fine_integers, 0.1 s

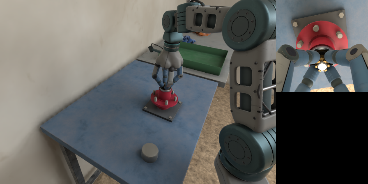R 507 -313 139, 0 0 -100, -72 -69 0, 19, tips 0 -18 156, 19 0 156, 0 20 156, -20 0 157. Base. Camera 212 233 534, 52 -62 -59, -76 -65 2
50671,-31318,13927,-28883,12263,8,1869,0,-1814,15622,1934,0,15633,0,1955,15631,-1971,0,15699,0,0,0

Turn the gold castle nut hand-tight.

50678,-31334,13927,-28974,12041,3,478,0,-1522,15526,1426,0,15429,0,1454,15430,-1463,0,15496,-2,0,0
